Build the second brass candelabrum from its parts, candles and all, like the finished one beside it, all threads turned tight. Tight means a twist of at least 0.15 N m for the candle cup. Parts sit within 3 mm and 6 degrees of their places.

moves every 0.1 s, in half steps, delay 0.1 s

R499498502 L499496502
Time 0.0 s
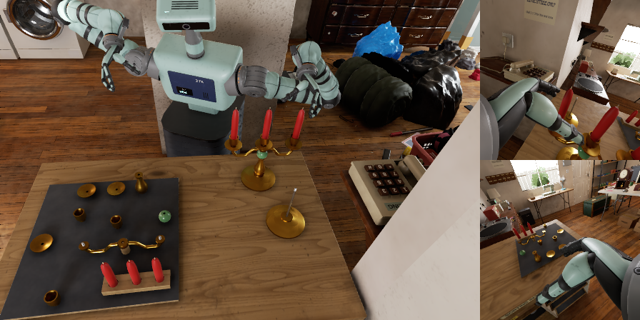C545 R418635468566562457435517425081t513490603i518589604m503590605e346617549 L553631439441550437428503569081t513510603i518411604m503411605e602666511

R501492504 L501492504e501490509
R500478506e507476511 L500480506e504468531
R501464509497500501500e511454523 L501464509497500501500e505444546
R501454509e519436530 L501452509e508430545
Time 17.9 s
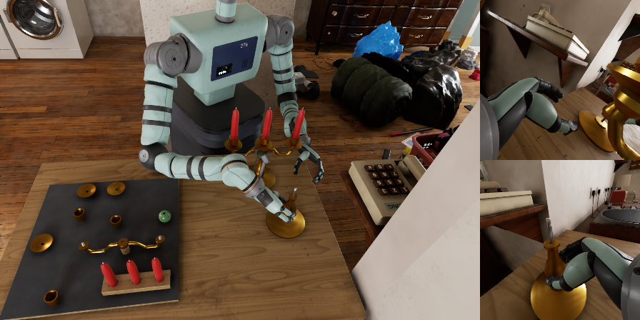C545 R549682382570566526535500406031t512517604i517561605m503560605e445673423 L567682417460530413409500542052t513493605i518428605m504428605e567690536

R501518504
hold
hold
R499496502
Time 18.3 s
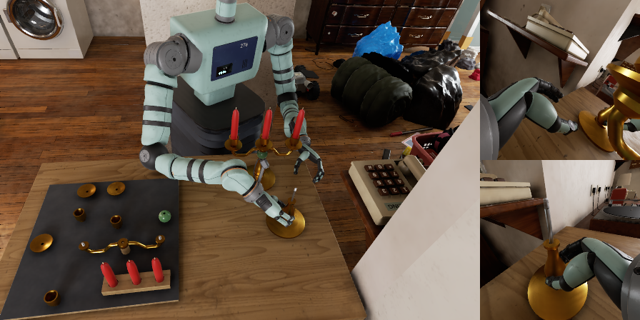C545 R549686382570566526535500406032t513517604i517561605m504560605e445675424 L567682417460530413409500542052t513493605i518428605m504428605e567690536

hold
R501496503t502513498i500490498m500495499
Rt500505500i500497500m500498500
Rt500499500i500501500m500501500
Rt500499500i500501500m500502500
Rt500499500i500502500m500502500
Rt500498500i500502500m500503500
Rt500495500i500506500m500506500
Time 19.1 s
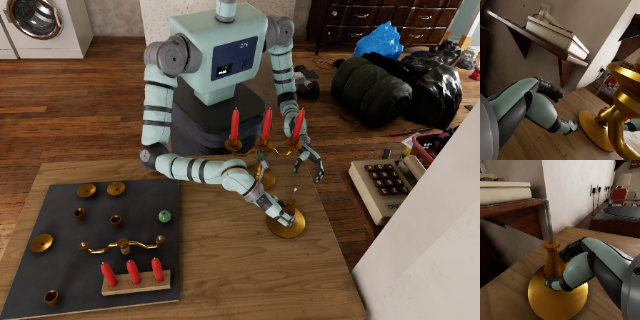C545 R549686382570566526535500406036t512514604i517563606m503562606e445675424 L567682417460530413409500542052t513493605i518428605m504428605e567690536

Rt500492500i500508500m500509500
Rt500494500
hold
hold
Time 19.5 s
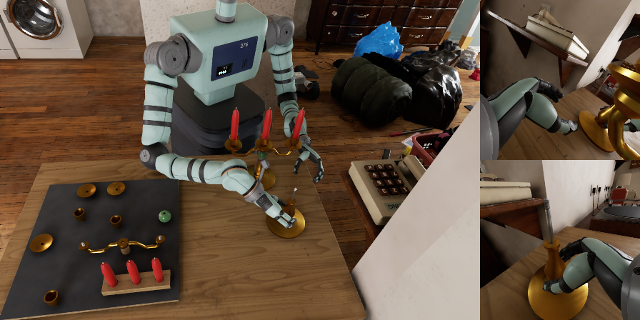C545 R549686382570566526535500406051t512508605i517571606m503571606e445675424 L567682417460530413409500542052t513493605i518428605m504428605e567690536

hold
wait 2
R482476496
R459456490499502502500
R430460495499508502500
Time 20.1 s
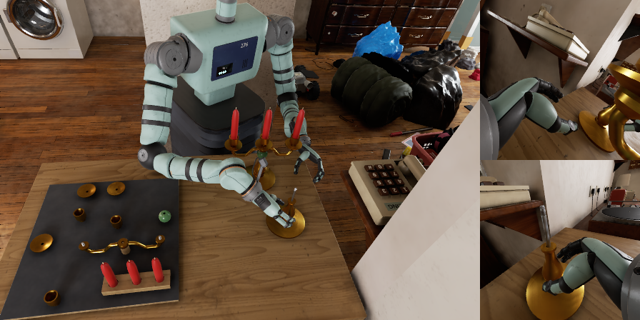C545 R546683381570567526534500406052t512507604i517572606m503571606e443674424 L567682417460530413409500542052t513493605i518428605m504428605e567690536

R404474501500516500500
R392484506502520501500
R392490508501522503500
R391496509499522504500
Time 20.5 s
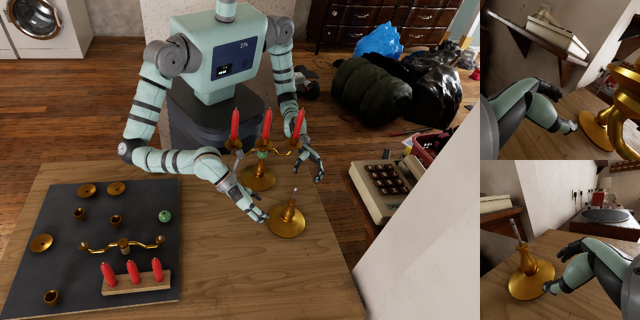C545 R526679381572567517522501403052t512507604i517572606m503571606e428673427 L567682417460530413409500542052t513493605i518428605m504428605e567690536

R391496509499524502500
R391496509499524502500
R391496509501522503500
R389496509501524503500
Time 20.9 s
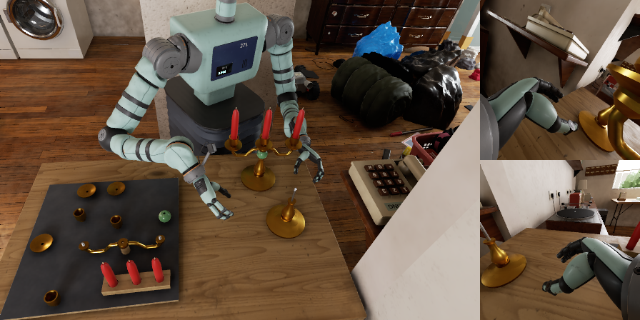C545 R502678382573568504505501400052t512507604i517572606m503571606e410671439 L567682417460530413409500542052t513493605i518428605m504428605e567690536

R390496507499524502500
R392496508499524502500
R392494508499524504500
R392494508499524504500
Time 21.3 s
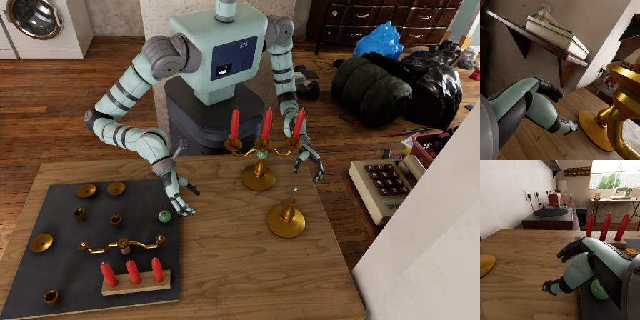C545 R477678382571569491487501401052t512507604i517572606m503571606e395667454 L567682417460530413409500542052t513493605i518428605m504428605e567690536

R392496508499524502500e465480579
R392500508499524502500e474482578
R401508506499522502500
R440524503499516502500
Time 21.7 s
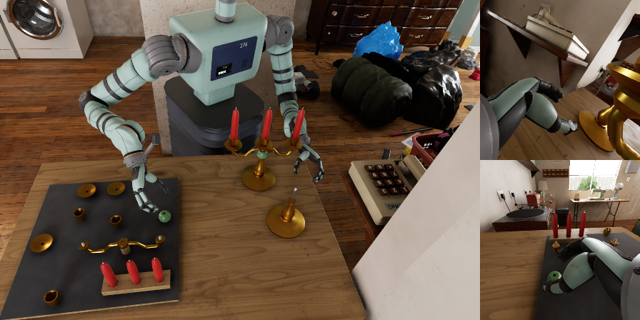C545 R454678383568570479470500405052t512507604i517572606m503571606e387661470 L567682417460530413409500542052t513493605i518428605m504428605e567690536

R482534498499508502500
R501524498
hold
hold
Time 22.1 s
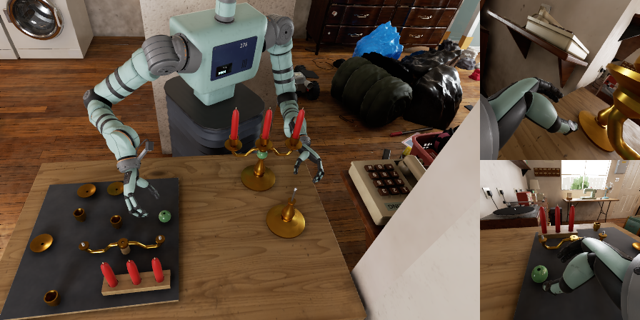C545 R449684382566571475465500406052t512507604i517572606m503571606e387663476 L567682417460530413409500542052t513493605i518428605m504428605e567690536

hold
hold
hold
R514508496500502500500t501502500m500499500
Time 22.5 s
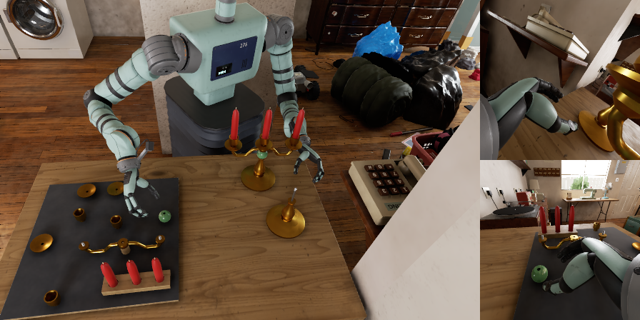C545 R449684382566571475465500406052t512507604i517572606m503571606e388663477 L567682417460530413409500542052t513493605i518428605m504428605e567690536

R527520490501502498500t501507500i500497500m500498500
R531524489t500502500i500499500
R530522491t500504500i500498500
R525518494t500498500
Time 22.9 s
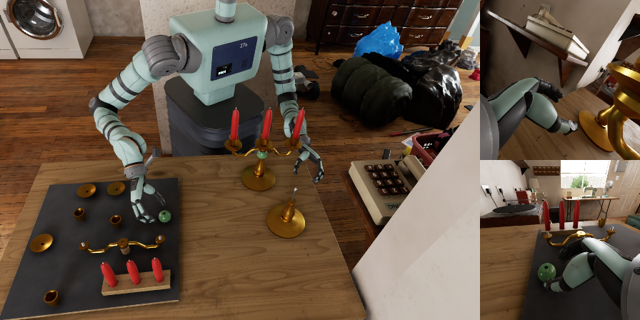C545 R455688380566570475464500407047t513511605i517570606m503570606e392668474 L567682417460530413409500542052t513493605i518428605m504428605e567690536

R518512498
R510504501t500498500
hold
hold
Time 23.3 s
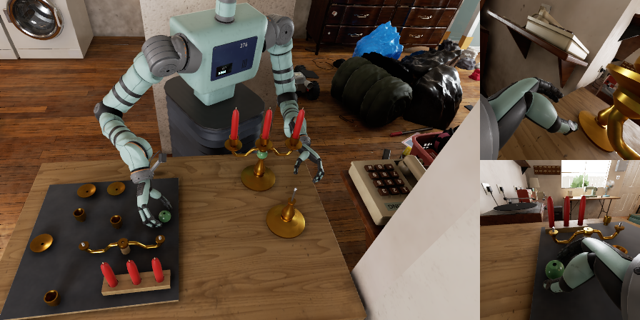C545 R458691379566571475464500407047t513510605i517569606m503570606e396672473 L567682417460530413409500542052t513493605i518428605m504428605e567690536

hold
Rt500505500i500496500m500495500
hold
R499496502i500495500m500495500
Rt500504500i500495500m500494500
Rt500504500i500494500m500494500
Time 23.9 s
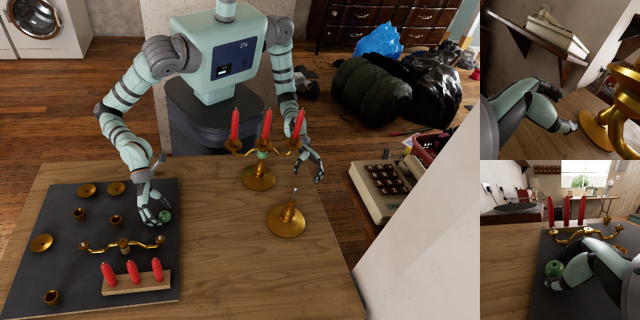C545 R458691379566571475464500407039t513514605i517565606m503565606e396672473 L567682417460530413409500542052t513493605i518428605m504428605e567690536

Rt500504500i500494500m500494500
Rt500504500i500494500m500494500
Rt500499500i500494500m500494500
Rt500503499i500497499m500499499
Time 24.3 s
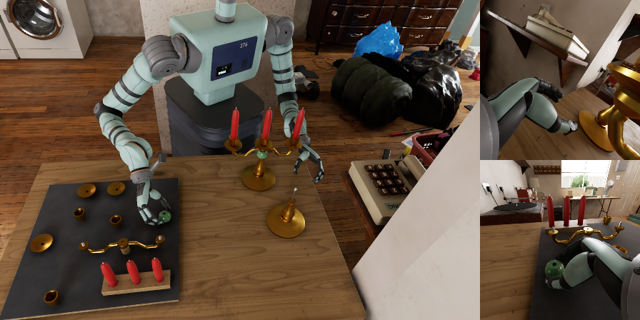C545 R458691379566571475464500407030t513516605i517559606m503558606e396672473 L567682417460530413409500542052t513493605i518428605m504428605e567690536

Rt500509498i500496498m500499498
Rt501515497i500495498m500499498
Ri500494498m500497499
Ri500492499
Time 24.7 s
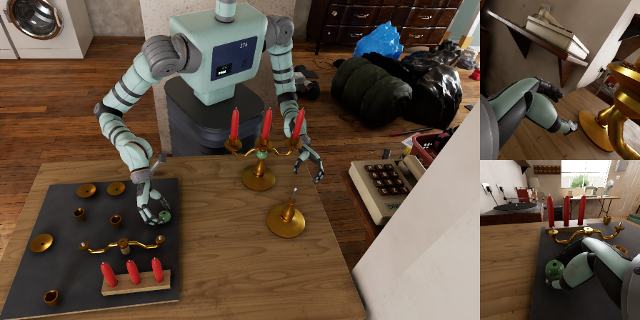C545 R458691379566571475464500407028t513517604i517559605m503558605e396672473 L567682417460530413409500542052t513493605i518428605m504428605e567690536

hold
hold
R501478503
R503456503
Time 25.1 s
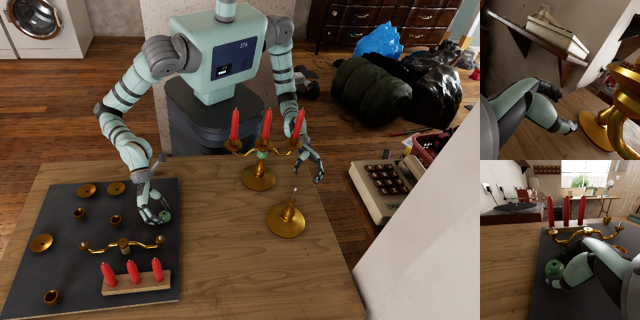C545 R458691379566571475464500407028t513518604i518558606m503558605e396672473 L567682417460530413409500542052t513493605i518428605m504428605e567690536

R520438503500496500500
R539430503500492500500
R564438503500486500500
R585452504500482500500
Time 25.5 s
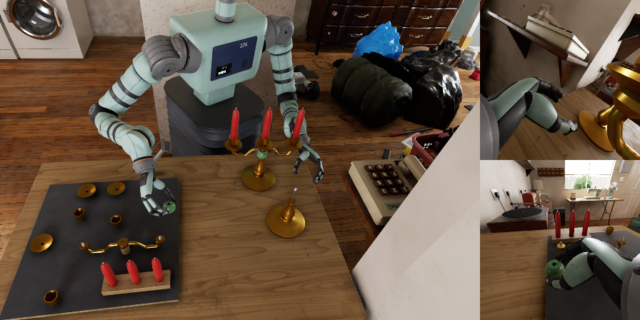C545 R464678379567571478468500405028t513518604i518558606m503558605e394670466 L567682417460530413409500542052t513493605i518428605m504428605e567690536

R594458503500480500500
R596460503500480500500
R595460505500480500500
R594460504500480500500
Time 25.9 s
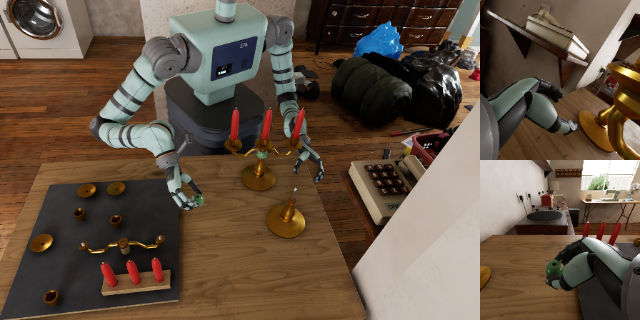C545 R485670380569571488482501402028t513518604i518558606m503558605e401670448 L567682417460530413409500542052t513493605i518428605m504428605e567690536

R594460504500480500500
R594460504500480500500
R594458503500478500500
R594460503501478498500
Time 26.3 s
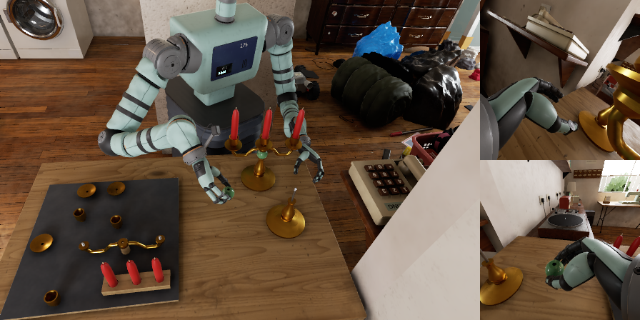C545 R505662380570572499497501400028t513518604i518558606m503558605e413668431 L567682417460530413409500542052t513493605i518428605m504428605e567690536

R595460505501480498500
R595460505500480500500
R595460505500480500500
R595460505501480498500
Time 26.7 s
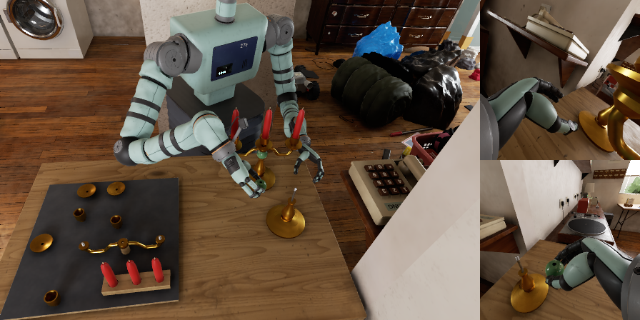C545 R526654381569572510513501401028t513518604i518558606m503558605e430664417 L567682417460530413409500542052t513493605i518428605m504428605e567690536

R592466504499480497500
R583476503499484497500
R562498504501490498500
R539516505
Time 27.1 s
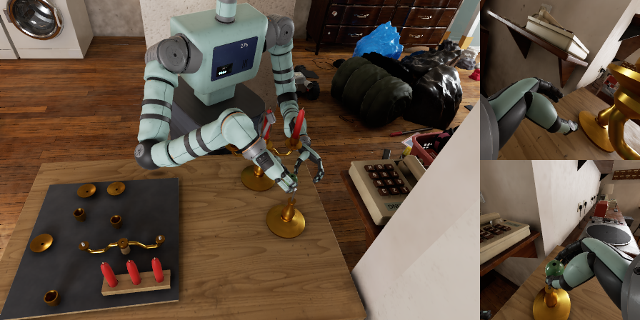C545 R545649382567572519526501403028t513518604i518558606m503558605e447659410 L567682417460530413409500542052t513493605i518428605m504428605e567690536

R518514504
hold
hold
hold
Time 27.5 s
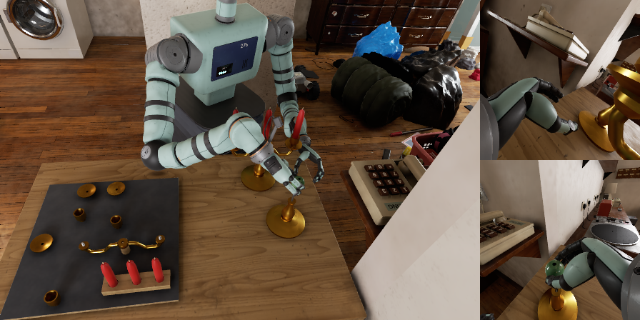C545 R549652382567571519526501404028t513518604i518558606m503558605e451660410 L567682417460530413409500542052t513493605i518428605m504428605e567690536

R499498502
R499500502501500498500
R497502503
R497502503499500497500
R499502502
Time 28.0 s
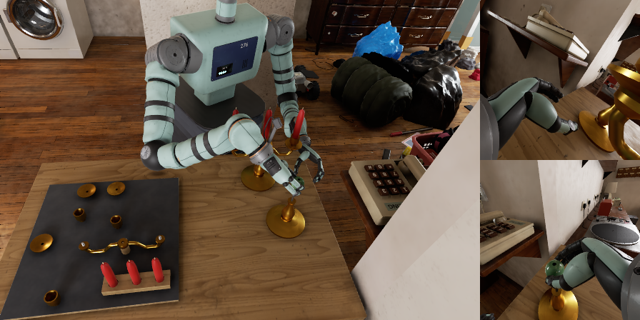C545 R549652382568571520526501404028t513518604i518558606m503558605e451661411 L567682417460530413409500542052t513493605i518428605m504428605e567690536

R501504503
R501506503
R499506502
R499506504
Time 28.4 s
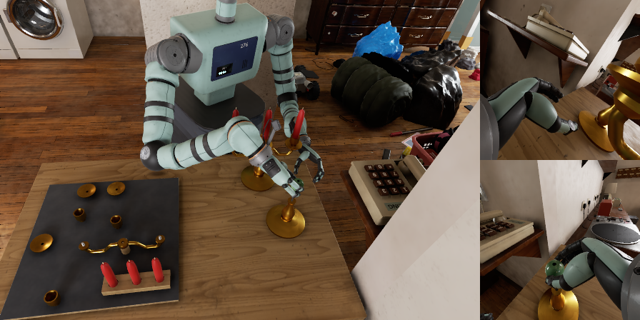C545 R549654382569570519526501404028t513518604i518558606m503558605e450662412 L567682417460530413409500542052t513493605i518428605m504428605e567690536

hold
R499498502
hold
hold
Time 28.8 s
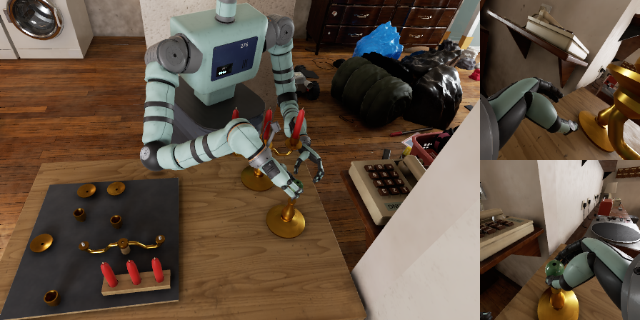C545 R549655382569570519526501404028t513518604i518558606m503558605e450662412 L567682417460530413409500542052t513493605i518428605m504428605e567690536

R499516504
R499536504
R499544502
R499542502
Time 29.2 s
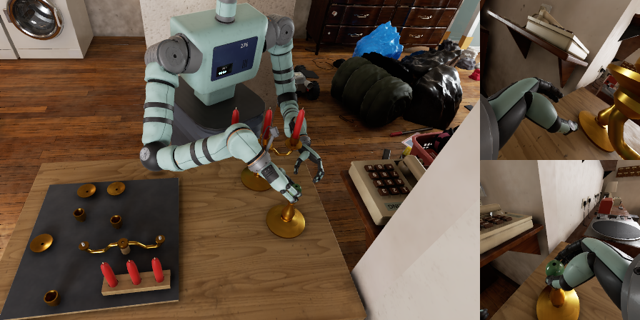C545 R549661382569570519526501404028t513518604i518558606m503558605e449665414 L567682417460530413409500542052t513493605i518428605m504428605e567690536

R501530504
R501518504
R499508502i499491497m501496499
hold
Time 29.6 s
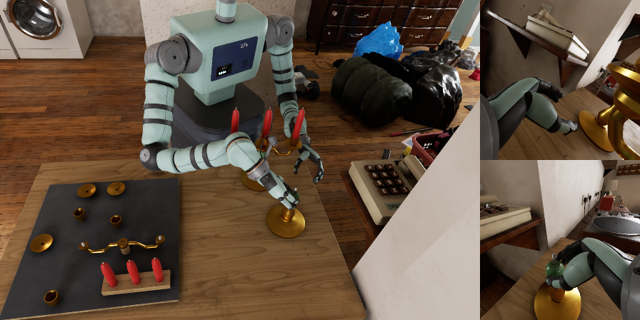C545 R549667382569570519526501404028t513518604i518558606m503558605e448668417 L567682417460530413409500542052t513493605i518428605m504428605e567690536

hold
hold
Rt501506499i500496499m500498499
Rt500501500i500500501m499500500
Rt500499500i500501500m500501500
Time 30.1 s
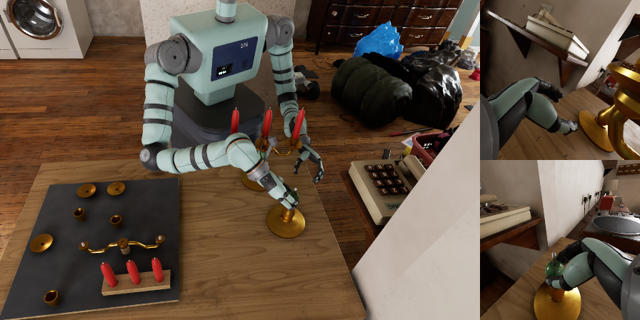C545 R549668382569570519526501404029t513517604i517558605m504558605e447668417 L567682417460530413409500542052t513493605i518428605m504428605e567690536

Rt500498500i500501500m500502500
Rt500498500i500502500m501502500
Rt500497500i500503500m500503500
Rt500493500i500509500m500509500
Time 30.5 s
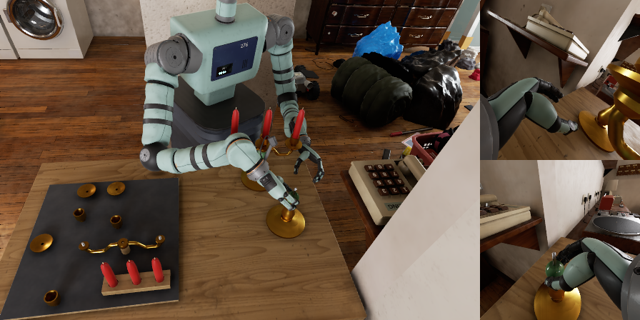C545 R549667382569570519526501404033t513515604i517561606m504560605e447668417 L567682417460530413409500542052t513493605i518428605m504428605e567690536

Rt500495500
hold
hold
Rm500501500
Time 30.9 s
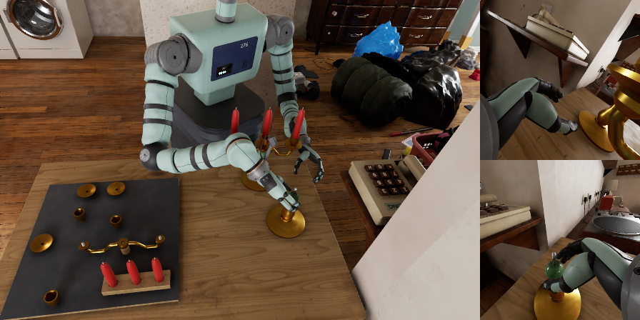C545 R549667382569570519526501404047t513510604i517569605m504569605e447668417 L567682417460530413409500542052t513493605i518428605m504428605e567690536

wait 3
R484476499
R460458493
R433464486500502500500
R410480480500506500500
